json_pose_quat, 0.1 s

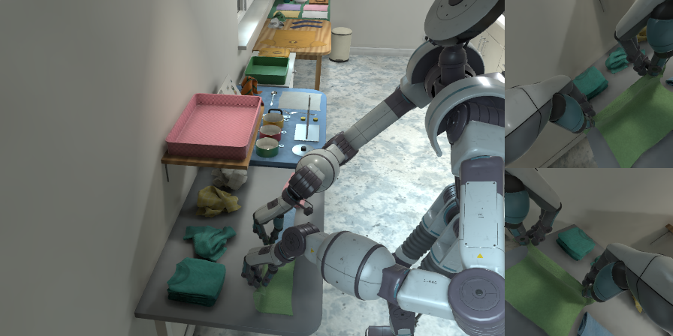R 579 205 873, 1 0 -100, 98 18 1, 0, tips 22 45 155, 30 65 156, 6 62 154. L 576 387 870, 1 0 -100, -99 16 -1, 0, tips 21 -49 154, 31 -68 156, 6 -69 154. Base. Camera 456 1285 1892, 13 -82 -56, -99 -15 -1
{"right": {"position": [0.579, 0.205, 0.873], "rotation": [0.006, 0.641, 0.768, 0.003], "gripper": 0.000, "thumb": [0.022, 0.045, 0.155], "index": [0.030, 0.065, 0.156], "middle": [0.006, 0.062, 0.154]}, "left": {"position": [0.576, 0.387, 0.870], "rotation": [0.004, -0.647, 0.762, -0.002], "gripper": 0.000, "thumb": [0.021, -0.049, 0.154], "index": [0.031, -0.068, 0.156], "middle": [0.006, -0.069, 0.154]}, "base": [0.000, 0.000, 0.000]}

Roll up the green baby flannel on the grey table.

{"right": {"position": [0.602, 0.202, 0.845], "rotation": [0.009, 0.641, 0.767, 0.005], "thumb": [0.022, 0.059, 0.151], "index": [0.029, 0.054, 0.152], "middle": [0.006, 0.060, 0.153]}, "left": {"position": [0.598, 0.390, 0.843], "rotation": [0.011, -0.647, 0.763, -0.004], "thumb": [0.023, -0.059, 0.150], "index": [0.029, -0.058, 0.153], "middle": [0.006, -0.069, 0.153]}}
